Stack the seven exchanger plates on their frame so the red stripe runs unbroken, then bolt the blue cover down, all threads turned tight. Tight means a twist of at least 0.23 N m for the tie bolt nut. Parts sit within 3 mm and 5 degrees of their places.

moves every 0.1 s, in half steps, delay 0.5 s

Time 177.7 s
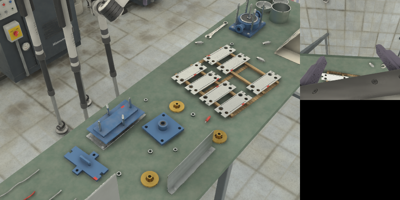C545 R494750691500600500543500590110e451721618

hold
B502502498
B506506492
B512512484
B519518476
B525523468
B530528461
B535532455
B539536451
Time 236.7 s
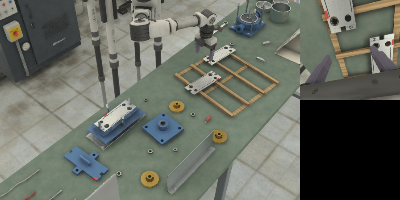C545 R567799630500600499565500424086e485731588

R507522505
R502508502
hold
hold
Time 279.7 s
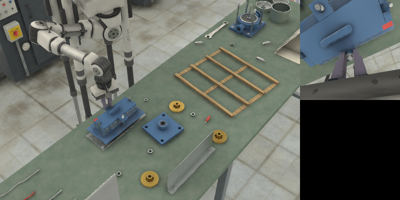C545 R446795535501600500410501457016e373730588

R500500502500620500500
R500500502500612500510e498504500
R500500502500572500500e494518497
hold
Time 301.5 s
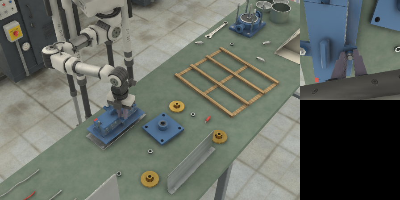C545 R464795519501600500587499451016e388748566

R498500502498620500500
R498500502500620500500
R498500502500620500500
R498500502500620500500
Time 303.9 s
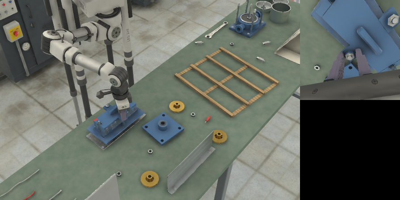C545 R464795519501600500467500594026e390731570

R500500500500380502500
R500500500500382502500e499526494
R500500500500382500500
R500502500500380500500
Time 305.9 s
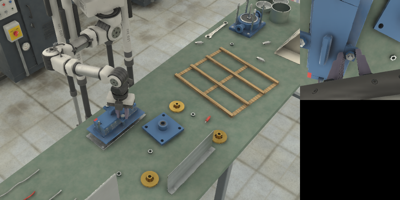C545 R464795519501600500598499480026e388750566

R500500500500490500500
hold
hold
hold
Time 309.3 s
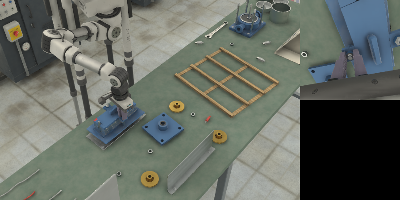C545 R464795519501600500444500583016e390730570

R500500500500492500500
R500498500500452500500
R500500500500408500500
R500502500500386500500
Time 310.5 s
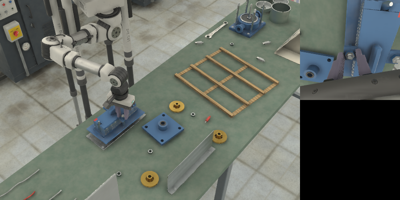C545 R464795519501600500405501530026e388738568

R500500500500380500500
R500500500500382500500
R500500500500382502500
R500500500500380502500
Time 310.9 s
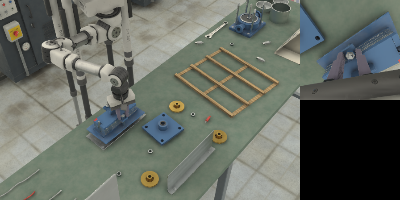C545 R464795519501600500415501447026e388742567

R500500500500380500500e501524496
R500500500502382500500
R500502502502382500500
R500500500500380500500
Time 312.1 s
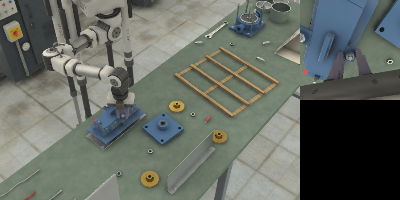C545 R464795519501600500600499502026e388750566

hold
hold
hold
hold
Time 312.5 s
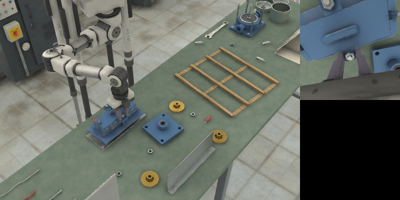C545 R464795519501600500575499566026e388752566

R502500500500548500500
R502500500500596500500
R502500500500618500500
R500500500500620500500
R500500500500618500500
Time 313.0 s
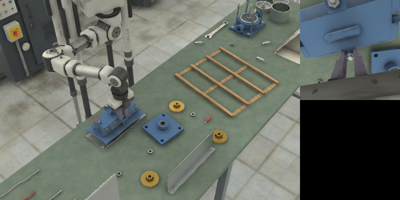C545 R464795519501600500569499572016e388752566

R500500500500618498500
R500500500500618498500
R500500500498618500500
R500500500498618500500
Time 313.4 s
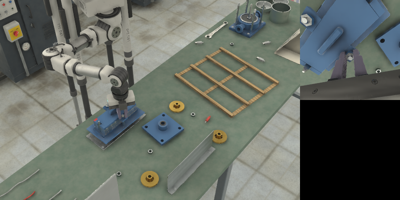C545 R464795519501600500597499526016e388750566

R498500500500618500500
R498500500500620500500
R498500500498620500500
R498500502498620500500
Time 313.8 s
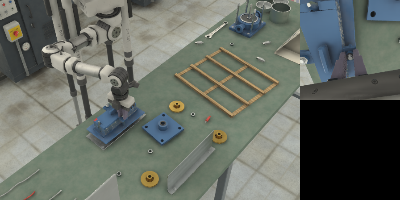C545 R464795519501600500576499435016e388747566

R498500502498620500500
R498500502500620500500
R498500502500620500500
R498500502500620500500
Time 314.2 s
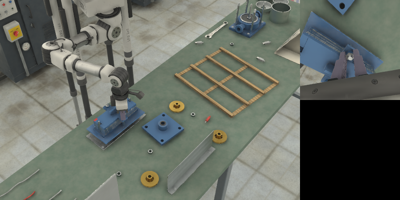C545 R464795519501600500500500400016e388743567

R498500502500622500500e505464509
R498500502500622500500
R500500502500622500500e503474508
R500500502500624498500e500498502
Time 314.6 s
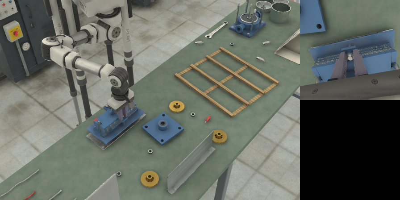C545 R464795519501600500432501426016e389738568

R500500502500624498500
R500500502500622498500e498504500
R500500502500616500500e498504500
R500500500500590500500
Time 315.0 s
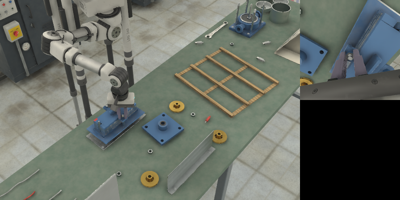C545 R464796519501600500401501513016e390731569

R498500500500560500500
R498500500500530500500
R500500502500512500500
hold
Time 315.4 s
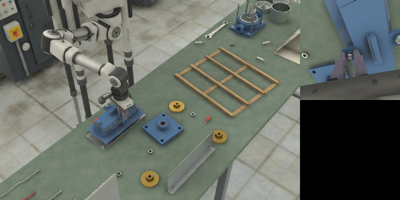C545 R464796519501600500445501583018e390730570

hold
R500500500500500500510
R500500500500500500509
hold
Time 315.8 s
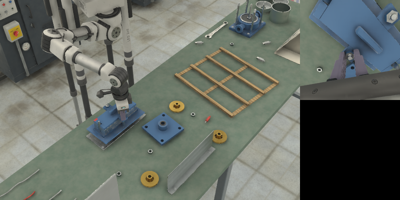C545 R464796519501600500478500598018e390729570

hold
hold
hold
hold
hold
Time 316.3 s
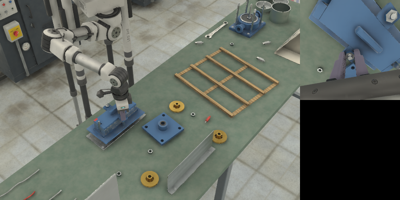C545 R464796519501600500479500598027e390729570

hold
R500500500500468500500
R500500500500434500500
R500500500500420500500e493526495
R500500500500424500473
R500500500500448500500
R500500500500474500500
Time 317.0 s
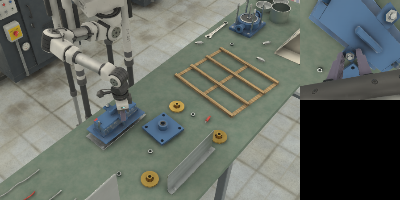C545 R464796519501600500477500597027e390729570

hold
hold
hold
hold
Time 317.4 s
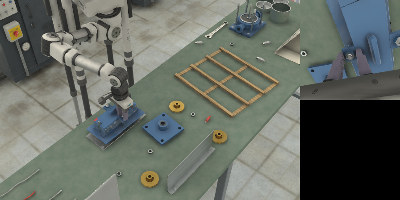C545 R464796519501600500434501575027e389734569

hold
R500500500500520502500
R500500500500540502500
R498500500500544500500
R498500500500536498500
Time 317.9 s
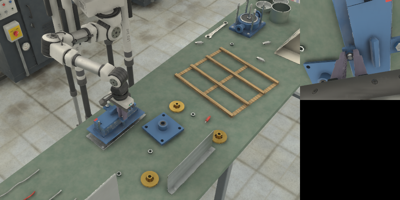C545 R464796519502600500426501567016e389734569

R498500500500522500500
hold
R498500500500506500500
hold
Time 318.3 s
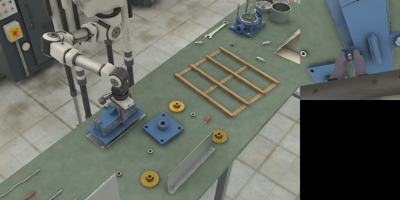C545 R464796519501600500436500577017e390733569

R498500500500504500510
hold
hold
R500500500
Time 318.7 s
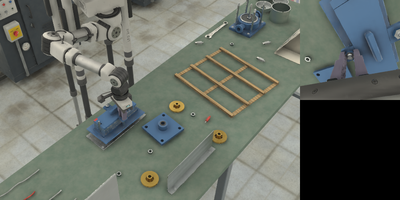C545 R464796519501600500445500584018e390732569

hold
hold
hold
R500482500
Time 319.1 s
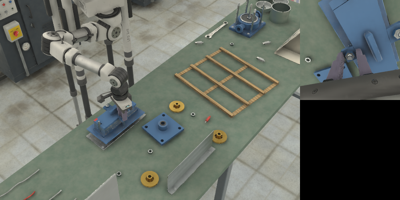C545 R464796519501600500447500585028e389732569

R500464502500496500500
R495456505500476500500
R491462509500452500500
R486478510500428500500e483514508
R486492512500410500500e481528503
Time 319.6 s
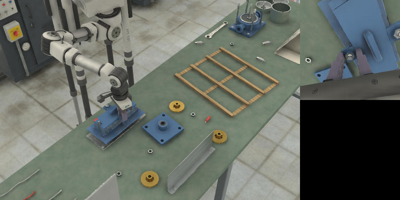C545 R464796519501600500447500585028e390732569

R486498514500402500500e481532503
R484500514500400500500
R482500516500400500500
R484500516500398500500
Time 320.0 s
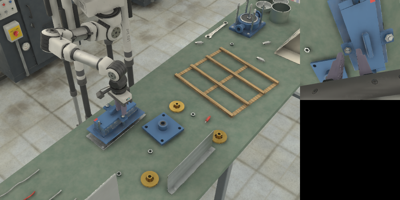C545 R463788520501600500433501574028e389730571

R484502516500398502500
R484502514500400502500
R484500516500400500500
R484500514500400500500
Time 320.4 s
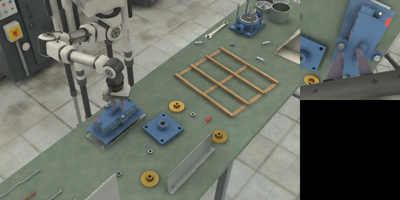C545 R459787523501600500400501506028e385736572

R484500514500400500500e486504514
R484500514500400500500e486498516
R484500516500400500500
R482500516500398502500e486500516
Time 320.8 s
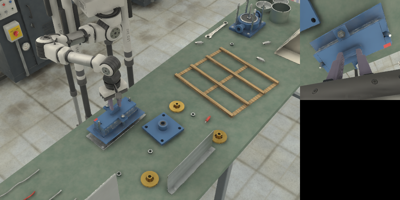C545 R456787526501600500416500445028e381740574

R484500514500398502500e485494518
R484500514502400500500e486500516
R486502514502400500500e486500516
R484502514500400500500e487494518
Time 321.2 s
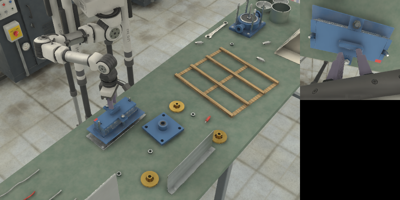C545 R452787529501600500483500401028e377743577

R486504512500404500500e488504514
R490506511500414500500e491520507
R491514507500444500500
R493520507500474500500
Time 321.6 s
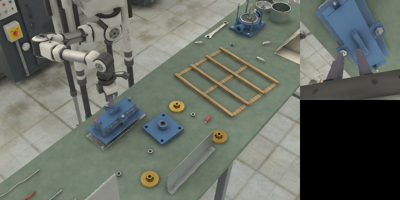C545 R449787533501600500554499416028e374743580

R495514505
R498506502500498500500
hold
R500500500
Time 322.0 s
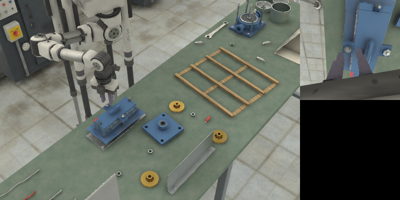C545 R446788535502600500594498465028e372745583

hold
R502510500500498502500
R502520500
R500524500
R500520500502498500472
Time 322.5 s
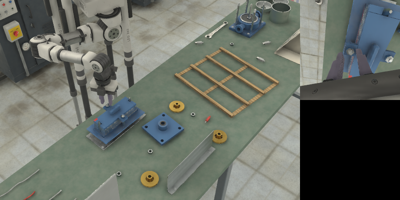C545 R445790536502600500596498472028e371747584

R500514500
R500506500500500500500
R500502500
hold
hold
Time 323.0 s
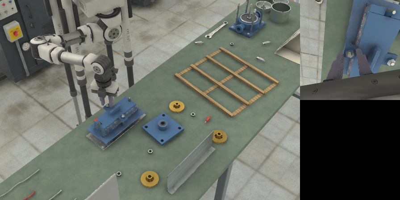C545 R446794536501600500596499472028e371748584

hold
hold
hold
R500500500500546500500
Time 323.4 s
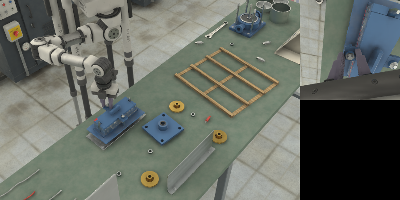C545 R446795536501600500596499473018e371749584

R500500500500592500500
R500502500500612500500
R500502500500614500500
R500502500498616500500
R500502500498616500500
R500502500498616500500
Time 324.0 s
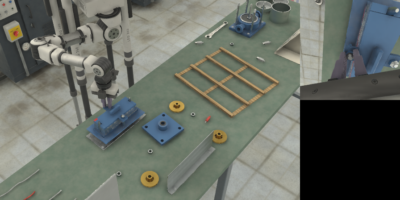C545 R446795536501600500593500462016e371749584

R500502500498614500500
R500500500500614500500
R498500500500614500500
R498500500498616500500
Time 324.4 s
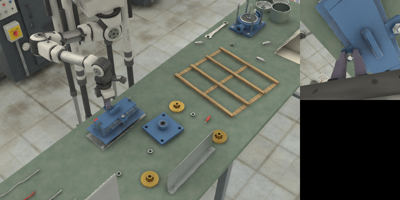C545 R446796536501600500536500407016e371743585

R500500500498618500500
R500500500500618500500
R500500500500616500500e502490502
R500500500500618500500
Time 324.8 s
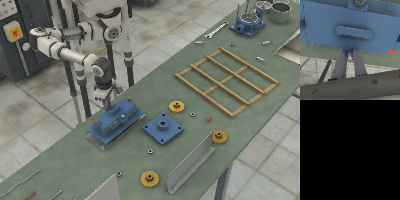C545 R446796536501600500465501406016e371737586

R500500500500614500500e499510496
R500500500500588500500e497514495
R500500500500558500500
R500500500500532500500
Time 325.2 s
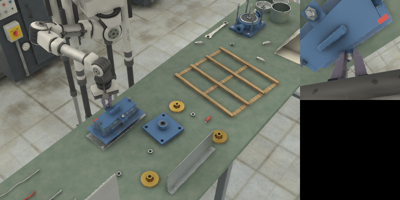C545 R446796536501600500404501472016e373730588

hold
hold
R500500500500502500510
R500500500500502500509
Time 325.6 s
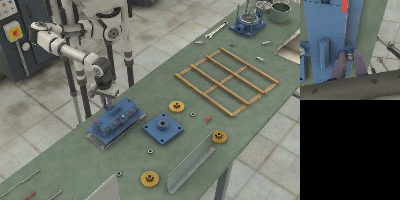C545 R446796536501600500410501543018e372732588

hold
hold
hold
hold
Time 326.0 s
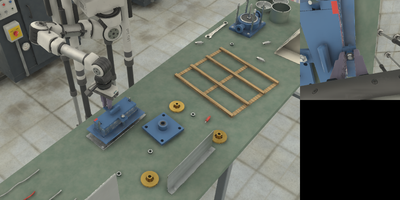C545 R446796536501600500416500554018e373731588

hold
hold
R500502500500452500500
R500502500500412500473
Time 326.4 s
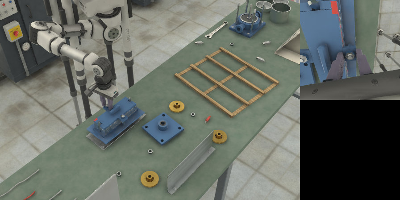C545 R446796536501600500416500555027e373731588

R500500500500426500500
R500502500500466500500
R500502500500490500500
hold
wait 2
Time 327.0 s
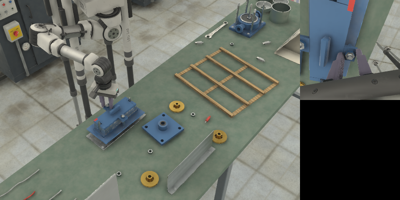C545 R446796536501600500402501520027e372734587

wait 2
R500500500500522500500
R500500500500540500500
R500500500500542500500
R500502500500532500500
R500500500500520500500
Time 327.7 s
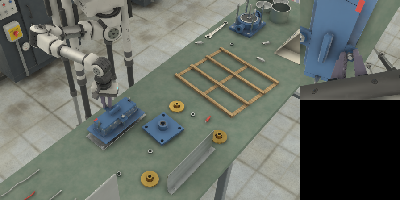C545 R446796536501600500401501511016e372735587

hold
hold
R500500500500524500500e500500500
R500500500500544500500
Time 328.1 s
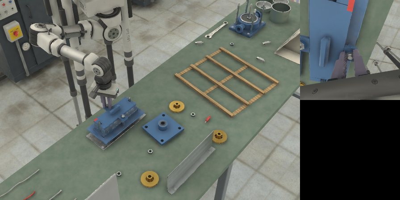C545 R446796536501600500404501527016e372733587

R500502500500546500500
R498502498500536500500
hold
R498500500500510500500
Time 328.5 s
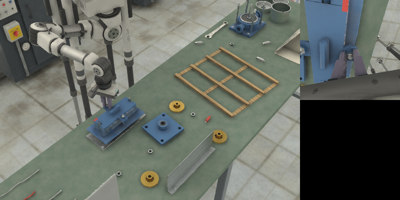C545 R446796536501600500407501537016e372732588

hold
hold
R498500500500504500510
R498500500500504500509
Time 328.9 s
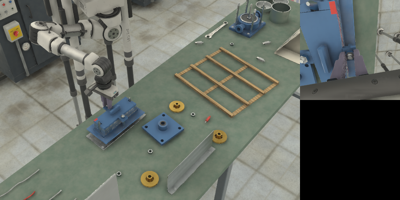C545 R446796536501600500419500559018e373731588

hold
hold
hold
hold
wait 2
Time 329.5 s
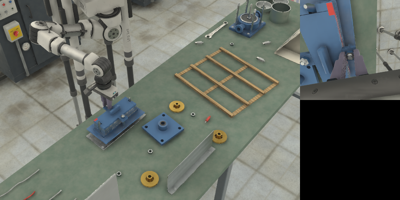C545 R446796536501600500421501561018e373731588

R502486500
R502470500
R502448500e504488503
R506432501500500500523e503502496
R521418507e512494488
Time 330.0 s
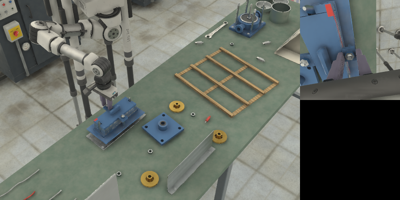C545 R445796536501600500422500563027e372731588

R539416512
R546422515
R544438514e527482478
R533456511e520508473
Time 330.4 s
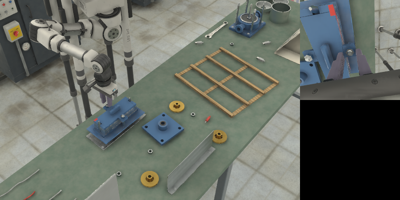C545 R446790536501600500422500562027e373729589

R521472507e513510480
R510486503e507502491
hold
R500500500
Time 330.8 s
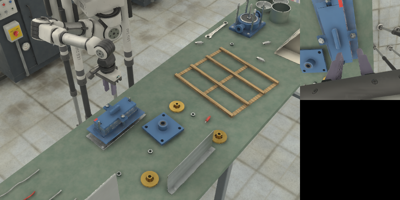C545 R451775537501600500422501562031e377724586

hold
hold
hold
hold
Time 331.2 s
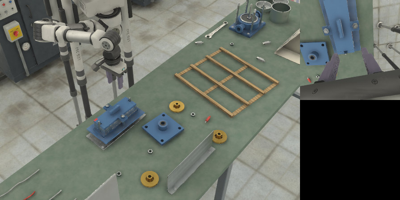C545 R457766540501600500422500562050e380725582

hold
hold
hold
hold
